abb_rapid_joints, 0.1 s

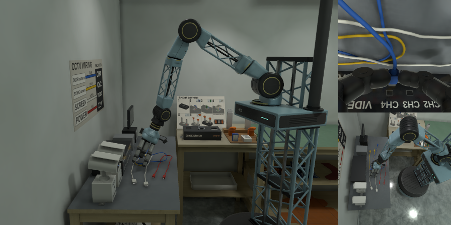R joints 18 52 -5 115 -36 -17 -58, 705 -225 52, 44 -5 -89, 25 97 6, 9, tips 0 -18 158, 30 93 177, 0 15 160, -30 93 177. Torso joints 607. Camera 1002 1164 611, -31 -93 -21, -95 32 1
MoveAbsJ [17.8,52.2,-4.9,115.3,-35.8,-16.6,-57.9], vmax, fine, tool0;
g_MoveTo 9.0;
Set_thumb [0.0,-17.7,157.7];
Set_index [30.3,93.1,176.9];
Set_middle [0.0,14.6,160.5];
Set_ring [-30.3,93.5,177.1];
Set_torso [607.1];

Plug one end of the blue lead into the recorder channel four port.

MoveAbsJ [18.2,52.4,-4.5,114.7,-36.2,-16.1,-57.6], vmax, fine, tool0;
g_MoveTo 0.0;
Set_thumb [0.0,-11.3,153.8];
Set_index [30.3,92.8,177.0];
Set_middle [0.0,5.1,156.0];
Set_ring [-30.3,93.1,177.2];
